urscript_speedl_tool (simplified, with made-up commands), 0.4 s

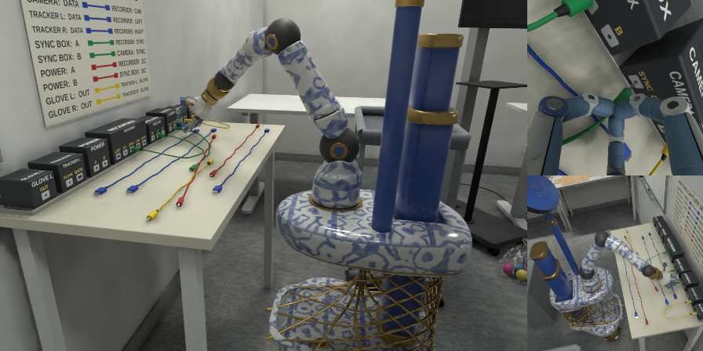R -298 323 1374, -67 72 15, -16 -34 93, 1, tips 0 -9 133, 5 3 130, -8 6 133. Base. Camera 1156, 0 35 94, 100 -1 0

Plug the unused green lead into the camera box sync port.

speedl(in_tool([0.007, 0.009, 0.019, 0.00, 0.00, 0.00]), a=5)
rq_move(255)
set_thumb([0.000, 0.000, 0.000])
set_index([0.000, 0.000, 0.000])
set_middle([0.000, 0.000, 0.000])
set_base([0.000, 0.000, 0.000])
